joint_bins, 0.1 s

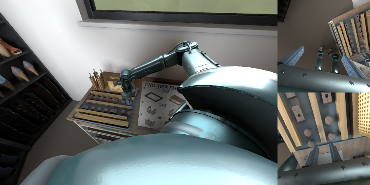R joints 84 55 -111 104 -100 66 15, 428 -269 98, 0 0 -100, 60 -80 0, 30. L joints 121 28 -106 72 116 -97 42, 526 169 436, 0 0 -100, 0 -100 0, 110. Torso joints 421. Base. Head -42 47. Camera 88 -53 608, 51 -46 -73, -67 -74 0

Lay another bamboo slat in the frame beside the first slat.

128 128 128 129 128 128 129 70 128 128 128 128 128 128 128 255 128 128 128 128 128 128
